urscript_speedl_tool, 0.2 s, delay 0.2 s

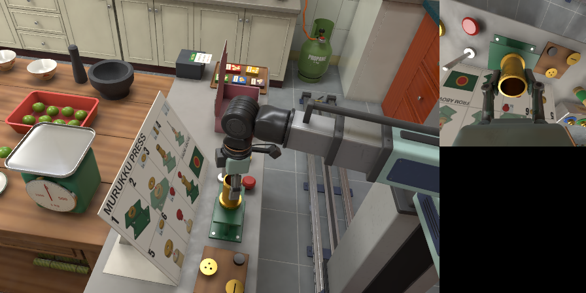R 69 676 550, 0 100 0, 16 0 -99, 46. Base. Camera 826, 4 70 72, 100 -5 0

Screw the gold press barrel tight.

speedl(in_tool([0.000, 0.000, 0.006, 0.00, 0.00, 2.22]), a=5)
rq_move(159)
set_base([0.000, 0.000, 0.00])
